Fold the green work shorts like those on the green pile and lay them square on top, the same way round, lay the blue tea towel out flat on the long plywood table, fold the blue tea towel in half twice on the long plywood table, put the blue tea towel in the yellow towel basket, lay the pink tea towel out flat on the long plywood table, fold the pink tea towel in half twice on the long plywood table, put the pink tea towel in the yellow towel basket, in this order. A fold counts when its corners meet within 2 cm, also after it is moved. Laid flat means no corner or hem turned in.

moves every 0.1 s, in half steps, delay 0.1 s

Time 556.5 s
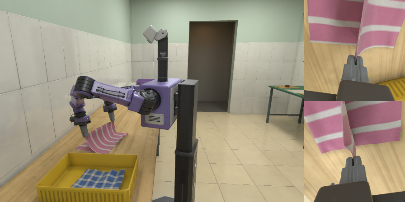C513 R419628612519598493409520536002e482569656 L390628539519598492591480464002e419537480

R443562523497500493500 L444562521497500493500
R450554518497500493500 L450554518497500493500
R455550517497500493500 L457548515497500493500
R463542514 L463540512
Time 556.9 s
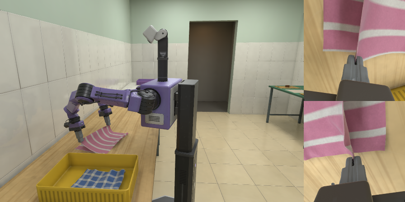C513 R410637616523597491410525535002e476573648 L381637542523597491590475465002e417547490

R472532509499500496500 L472532509499500496500
R481522507 L481522507
L489514504498500498500
R495506503500500498500
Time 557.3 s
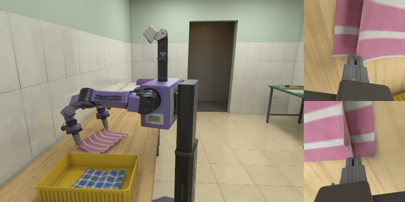C513 R406641617525596490410527535002e473575643 L378641544525596490590473465002e416552495

hold
R500502500
hold
hold
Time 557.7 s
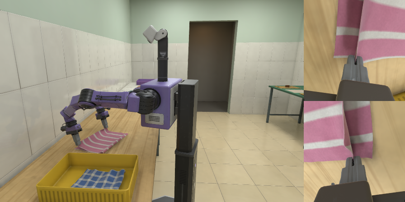C513 R406642617526596490411527535002e472575643 L377642544526596490589472465002e417553496

hold
L500500500
R498502502 L496504501
R496506501 L493506503
R491510503 L491510503
R491510503 L489510504
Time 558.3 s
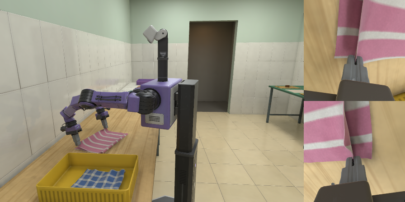C513 R406642617526596490411528535002e472575642 L377642544526596489589472465002e417554497

R491510503498500500500 L489512502500500498500
R491510503 L489510504
R489512504 L489510504
R489512504500500498500 L489510504
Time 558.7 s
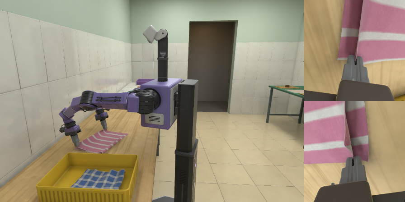C513 R404644618526596489411528535002e471576640 L375644545526596490589472465002e417556498

R489512502 L489512504500502500500
R491510503 L489512504
R491510503500502500510 L491512505500502500506
R491508503500502500506 L491508503
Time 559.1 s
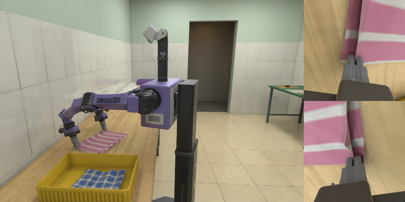C513 R403646618527596490411529535009e469576636 L373646546527596489589471464006e417559502

R491504503500500502504 L491504503502500502507
R491502503501500504500 L491500503501500504500
R491498503501500506506 L491500503503500507505
R491498503503500507500e505506505 L491498503503500507500
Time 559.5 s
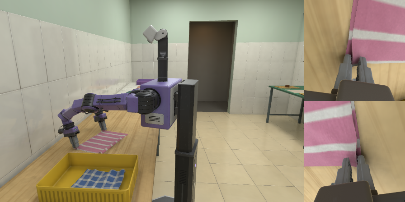C513 R401646619525596490411527536018e469577636 L372646546525596490589473464018e418560502

R491498505503500507500 L487500504503500509500
R491498505503500509500 L485500506504500511500
R489498504503500509505 L483500507504500511505
R489498504505500509500 L483500507504500511500
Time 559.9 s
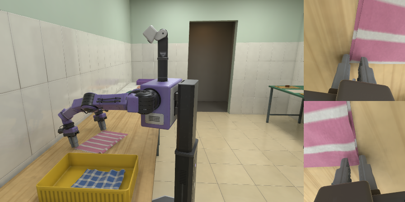C513 R400646619522597491410524536024e469577636 L370647547521597492590477463023e417559502

R489498504505500509500 L483500507506500511500
R489498504505500509505 L483500507506500513505
R489498504503500509500 L481500507506500513500
R489498504503500509500 L481500507504500513500
